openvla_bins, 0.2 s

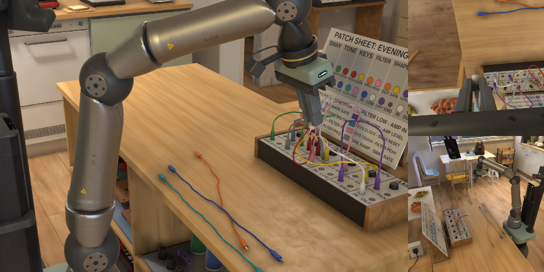R 199 -35 1008, 28 81 51, -48 -34 81, 10. Base. Camera 677, 0 -92 -39

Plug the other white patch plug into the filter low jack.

148 102 138 138 135 110 1 128 128 128
